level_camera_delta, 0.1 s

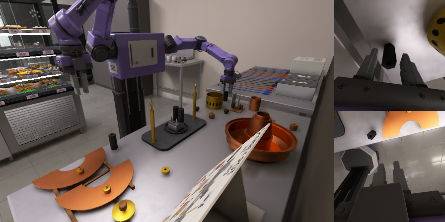R -312 183 595, 0 100 -1, -70 0 -72, 18. L 415 389 1160, 0 100 0, -97 0 -26, 46. Base. Camera 455, -1 41 91, 100 2 0

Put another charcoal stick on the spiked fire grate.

R500500500 L500500500500500500460 B500500500
